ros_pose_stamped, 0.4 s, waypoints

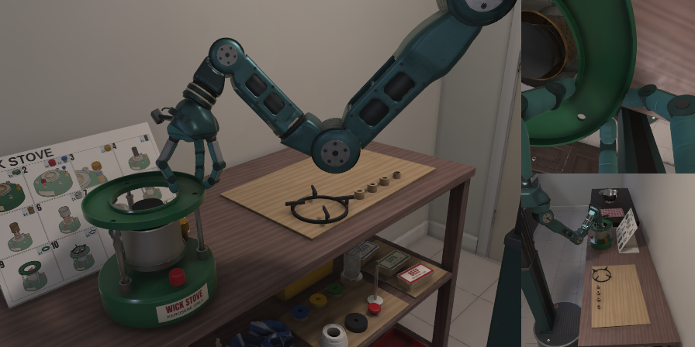R 414 360 220, 1 6 -100, -18 -98 -6, 45, tips 0 -46 152, 21 12 149, -19 11 148. Base. Camera -282 750 557, 72 -57 -39, -64 -77 -6
pose: {position: {x: 0.4136, y: 0.3597, z: 0.2197}, orientation: {x: -0.995, y: 0.092, z: -0.001, w: 0.031}}
gripper: {position: 0.0447}
thumb: {thumb_x: 0.0000, thumb_y: -0.0458, thumb_z: 0.1523}
index: {index_x: 0.0206, index_y: 0.0119, index_z: 0.1488}
middle: {middle_x: -0.0193, middle_y: 0.0111, middle_z: 0.1485}
base: {forward: 0.0000, left: 0.0000, turn_left: 0.000}

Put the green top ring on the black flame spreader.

pose: {position: {x: 0.4142, y: 0.3596, z: 0.2017}, orientation: {x: -0.995, y: 0.092, z: -0.002, w: 0.034}}
gripper: {position: 0.0294}
thumb: {thumb_x: 0.0000, thumb_y: -0.0040, thumb_z: 0.1345}
index: {index_x: 0.0075, index_y: -0.0132, index_z: 0.1376}
middle: {middle_x: -0.0102, middle_y: -0.0110, middle_z: 0.1402}
